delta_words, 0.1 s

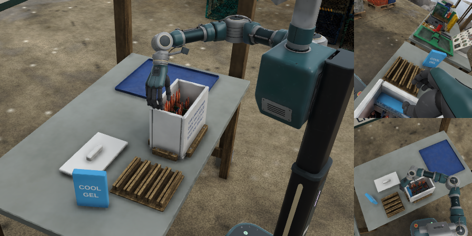R -13 807 1246, 25 97 -2, -39 8 -92, 46, tips 21 30 124, 20 92 125, 4 91 125, -13 91 122, -28 99 105. Base. Camera 1063, 2 58 81, 100 -4 0

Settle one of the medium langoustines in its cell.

R open 12t496469502i496511500m501459473r501462482l503466502 B500500500
